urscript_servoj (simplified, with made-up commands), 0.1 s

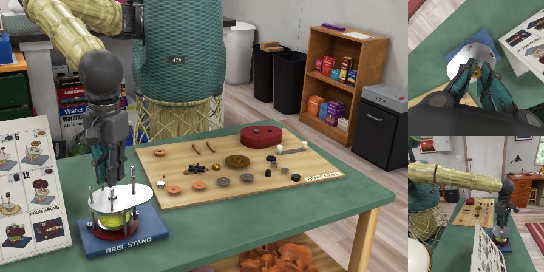R joints 111 19 54 64 -59 -75 61, 949 -125 163, 0 0 -100, -45 -89 0, 16. Torso joints 551. Camera 1755 49 631, -91 3 -42, 3 100 2
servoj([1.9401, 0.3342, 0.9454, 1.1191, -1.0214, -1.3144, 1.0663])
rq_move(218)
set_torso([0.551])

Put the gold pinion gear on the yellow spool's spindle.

servoj([1.9376, 0.3347, 0.9417, 1.1238, -1.0224, -1.3070, 1.0687])
rq_move(236)
